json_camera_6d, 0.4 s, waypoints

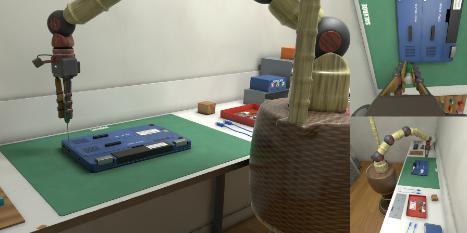R -349 -13 1181, -2 97 26, 62 22 -75, 13. Base. Camera 448, 2 -96 -27
{"arm": {"position": [-0.349, -0.013, 1.181], "rotation": [0.784, -0.149, 0.602, 0.620, 0.215, -0.754], "gripper": 0.013}, "base": [0.000, 0.000, 0.000]}

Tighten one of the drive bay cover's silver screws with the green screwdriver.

{"arm": {"position": [-0.348, -0.012, 1.181], "rotation": [1.000, 0.011, 0.028, 0.024, 0.266, -0.964], "gripper": 0.001}, "base": [0.000, 0.000, 0.000]}
